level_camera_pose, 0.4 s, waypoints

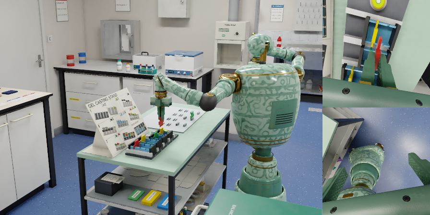R 672 505 2493, 0 100 0, 92 0 38, 110. L 0 598 1875, 1 100 1, 91 -1 -40, 7. Base. Camera 741, 0 28 96, 100 0 0
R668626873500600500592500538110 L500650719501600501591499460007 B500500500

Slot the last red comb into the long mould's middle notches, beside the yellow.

L487649697501600500592499460000
